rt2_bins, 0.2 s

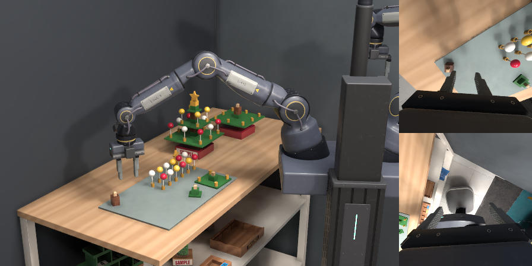R 357 -118 360, 0 0 -100, 0 -100 0, 110. L -74 759 107, 0 -1 -100, 46 -89 1, 45. Base. Camera -1916 367 962, 93 7 -35, 8 -100 0

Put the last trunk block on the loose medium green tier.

0 128 128 128 128 128 128 0 110 150 116 128 128 127 151 128 128 128
